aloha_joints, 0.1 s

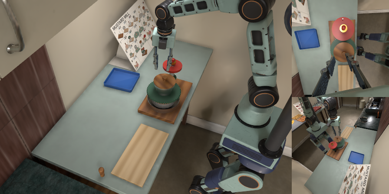R joints -21 14 -23 104 6 63 65, 474 5 264, 1 -1 -100, -93 -36 -1, 42. Torso joints 373. Base. Camera 12 888 1070, 37 -59 -72, -85 -53 0
[-0.363, 0.243, -0.406, 1.813, 0.102, 1.097, 1.127, 0.30, 0.373, 0.000, 0.000, 0.000]

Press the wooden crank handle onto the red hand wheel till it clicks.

[-0.487, 0.268, -0.421, 1.819, 0.123, 1.072, 1.222, 0.30, 0.373, 0.000, 0.000, 0.000]
